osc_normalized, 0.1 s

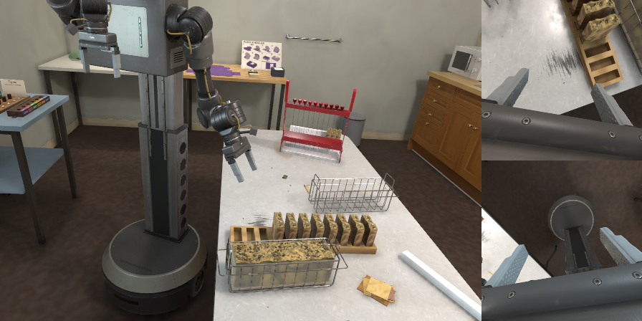R 312 44 494, 0 0 -100, 0 -100 0, 110. L 197 536 181, 7 51 -86, 99 -15 0, 96. Base. Camera 1208 829 750, -85 -27 -44, -33 94 7

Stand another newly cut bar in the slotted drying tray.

[0.000, 0.000, 0.000, 0.000, 0.000, 0.000, -1.00, 0.000, 0.000, 0.000, 0.000, 0.000, 0.000, -0.74, 0.000, 0.000, 0.000]
